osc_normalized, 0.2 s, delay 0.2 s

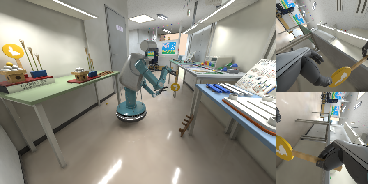R 626 115 740, 82 2 -58, 12 97 20, 2, tips 15 37 124, 21 54 126, 3 55 126. L 527 179 520, 91 -24 33, -17 -96 -22, 59, tips 15 -10 124, 21 -83 125, 4 -84 125. Base. Camera 356 -1312 1036, -17 91 -37, 98 18 -1

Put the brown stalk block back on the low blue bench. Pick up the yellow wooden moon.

[0.000, 0.000, 0.000, 0.000, 0.000, 0.000, 1.00, 0.000, 0.000, 0.000, 0.000, 0.000, 0.000, 0.000, 0.000, 0.000, 0.091, -0.077, 0.030, -0.059, -0.016, 0.023, 0.07, 0.000, 0.002, 0.000, 0.000, 0.016, 0.000, 0.000, -0.002, 0.001, 0.000, 0.000, 0.000]
